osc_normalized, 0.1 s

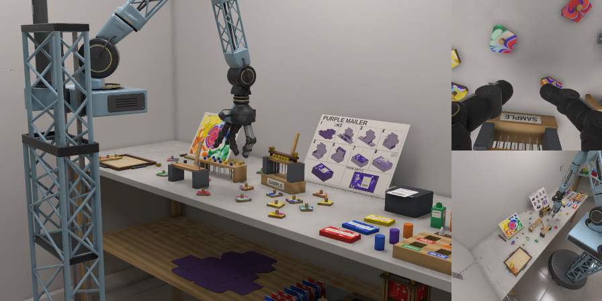R 519 -201 174, -1 0 -100, 4 100 0, 32, tips 0 -29 176, 30 118 163, 0 26 178, -30 124 157. Camera -824 -1824 583, 61 77 -19, 79 -62 0

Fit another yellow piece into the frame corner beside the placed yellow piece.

[0.014, -0.195, -0.066, 0.002, -0.001, -0.033, 0.58, 0.000, 0.000, 0.000, 0.000, 0.000, 0.000, 0.000, 0.000, 0.000, 0.000, 0.000, 0.000]
